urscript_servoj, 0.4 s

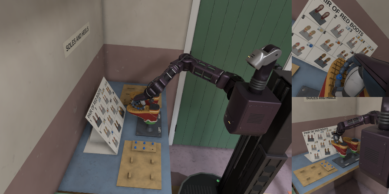R joints 103 37 -114 97 57 -65 87, 593 -148 939, 3 -1 -100, 97 -25 3, 9, tips 14 23 90, 15 52 92, 5 37 53, -9 35 47, -18 36 42. Torso joints 628. Base. Camera 533 808 1676, 1 -83 -56, -100 -6 6
servoj([1.7890, 0.6440, -1.9879, 1.6957, 0.9987, -1.1402, 1.5115])
rq_move(227)
set_thumb([0.014, 0.023, 0.090])
set_index([0.015, 0.052, 0.092])
set_middle([0.005, 0.037, 0.053])
set_ring([-0.009, 0.035, 0.047])
set_little([-0.018, 0.036, 0.042])
set_torso([0.628])
set_base([0.000, 0.000, 0.0000])

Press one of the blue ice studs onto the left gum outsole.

servoj([1.8117, 0.6447, -1.9679, 1.6764, 1.0776, -1.1552, 1.4526])
rq_move(250)
set_thumb([0.014, 0.028, 0.090])
set_index([0.015, 0.047, 0.092])
set_middle([0.005, 0.036, 0.062])
set_ring([-0.009, 0.034, 0.056])
set_little([-0.018, 0.033, 0.050])
set_base([0.000, 0.000, 0.0001])
